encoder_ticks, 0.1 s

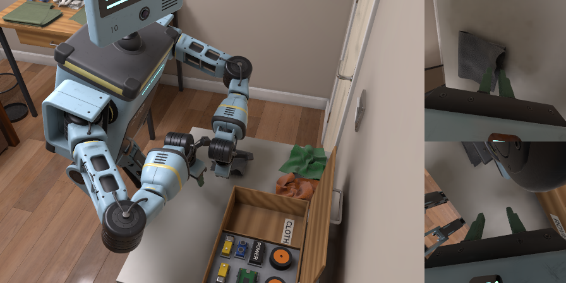R joints 97 50 -91 141 68 -75 21, 321 -131 114, 8 25 -97, 94 -34 -1, 48. L joints 101 -1 -107 86 79 -100 92, 401 18 31, 0 45 -89, 0 -89 -45, 16. Torso joints 437. Base. Camera 643 -932 1096, -22 69 -69, 96 29 -2
3156,2622,1008,3654,2821,1194,2292,48,3197,2034,828,3032,2943,915,3089,16,437,0,0,2048

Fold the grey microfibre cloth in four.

3156,2621,1008,3654,2821,1194,2292,48,3206,2057,857,3068,2945,934,3095,16,437,0,0,2048
